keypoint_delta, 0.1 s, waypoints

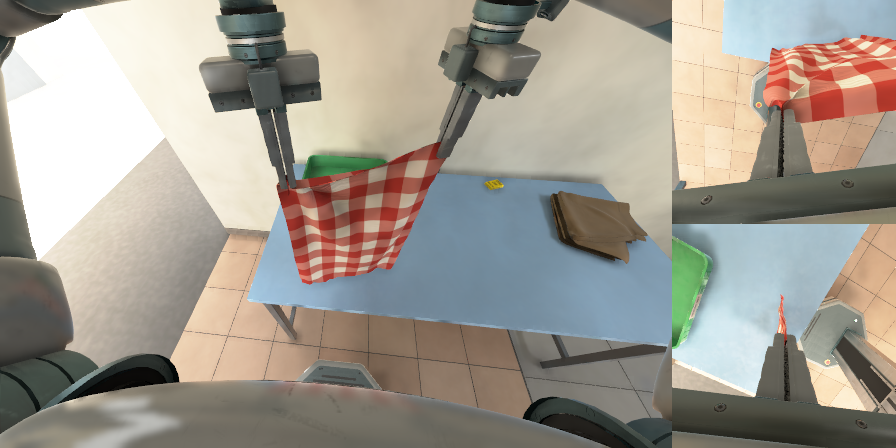R 202 249 371, -1 100 0, 24 0 -97, 2. L -81 249 287, 4 99 -14, 97 0 24, 2. Base. Head 5 52. Camera 780, 0 79 61, 100 0 0

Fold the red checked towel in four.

R500500499499500505501501497 L500501501495500499504499502 B500500500 E503499
